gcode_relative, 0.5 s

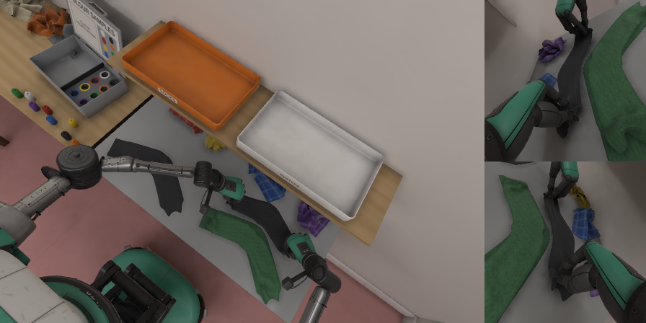R 546 -348 45, 0 -1 -100, 60 80 0, 0, tips 16 37 125, 22 49 125, 8 49 125, -13 47 121, -28 49 109. L 566 -87 44, 0 0 -100, -52 85 0, 0, tips 15 -41 126, 21 -54 127, 2 -48 125, -12 -47 121, -28 -49 109. Base. Camera 322 -179 978, 38 15 -91, 58 -81 11

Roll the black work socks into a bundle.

T1 G91 G1 X-21.5 Y40.8 Z60.2 A0.3 B-0.1 C0.0 S0.0
T2 G91 G1 X-25.3 Y38.9 Z59.3
